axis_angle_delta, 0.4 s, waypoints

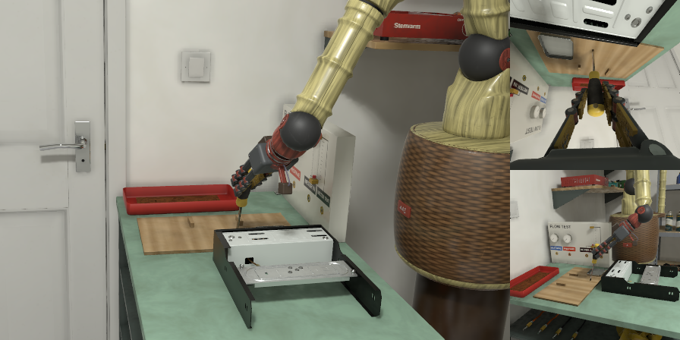R 589 -59 170, 18 -75 -63, 97 23 -1, 32. Camera 976 1344 620, -27 -92 -27, -96 26 5

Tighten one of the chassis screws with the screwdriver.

position: -0.1 -0.2 -0.2; rotation: 0.98 0.22 -0.01 14.9; gripper: 2.9
